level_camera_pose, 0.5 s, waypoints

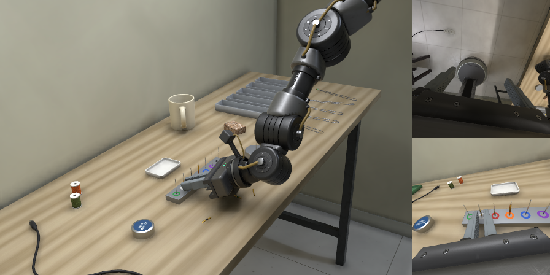R -67 533 875, -86 37 35, 38 0 92, 12. L 419 195 572, 0 100 0, -78 0 63, 110. Camera 562, -2 43 90, 100 5 0
R483633469414537535538500592012 L605549393500600500422500563110

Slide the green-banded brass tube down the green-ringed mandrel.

R489622467416542535531484594012
